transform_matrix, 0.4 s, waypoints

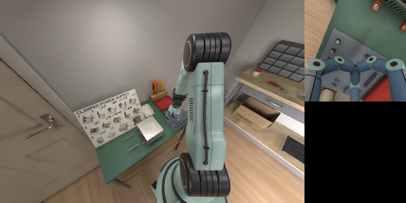R 322 -231 87, 0 1 -100, 100 0 0, 4, tips 0 -10 132, 9 5 132, -8 5 132. Base. Camera 35 165 769, 56 -39 -73, -57 -82 0
matrix: -0.001 1.000 -0.002 0.322 1.000 0.001 0.013 -0.231 0.013 -0.002 -1.000 0.087; gripper: 0.004; thumb: 0.000 -0.010 0.132; index: 0.009 0.005 0.132; middle: -0.008 0.005 0.132
base: 0.000 0.000 0.000

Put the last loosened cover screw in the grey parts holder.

matrix: -0.002 1.000 -0.005 0.278 1.000 0.002 0.005 -0.311 0.005 -0.005 -1.000 0.054; gripper: 0.000; thumb: 0.000 -0.005 0.128; index: 0.001 0.001 0.126; middle: -0.001 0.002 0.127
